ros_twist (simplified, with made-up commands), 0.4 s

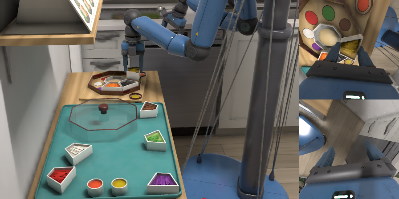R 359 -275 916, 35 -8 -93, 81 -48 34, 94. L 442 64 867, 0 0 -100, -98 -18 0, 56. Base. Camera -9 1533 1479, 22 -87 -44, -97 -25 0

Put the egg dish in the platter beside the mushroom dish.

right_twist: {linear: {x: 0.000, y: 0.000, z: 0.000}, angular: {x: 0.00, y: 0.00, z: 0.00}}
right_gripper: {position: 0.094}
left_twist: {linear: {x: 0.002, y: 0.004, z: -0.067}, angular: {x: 0.00, y: 0.00, z: 0.00}}
left_gripper: {position: 0.048}
cmd_vel: {linear: {x: 0.000, y: 0.000}, angular: {z: 0.000}}
